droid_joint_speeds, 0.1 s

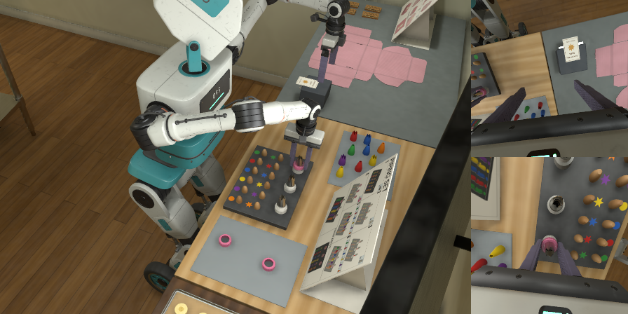R joints 112 -14 -122 73 -55 64 158, 432 104 52, 0 0 -100, -100 -7 0, 40. L joints -11 116 20 97 116 -94 15, 390 459 233, 0 0 -100, 0 100 0, 128. Torso joints 295. Base. Camera 698 -1017 1223, -30 64 -71, 90 44 2

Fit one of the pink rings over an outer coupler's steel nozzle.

[0.00, -0.01, 0.00, -0.01, 0.00, 0.01, 0.00, 0.57, -0.01, 0.00, 0.00, -0.01, 0.00, 0.00, -0.01, 0.00, 0.000, 0.000, 0.000, 0.00]
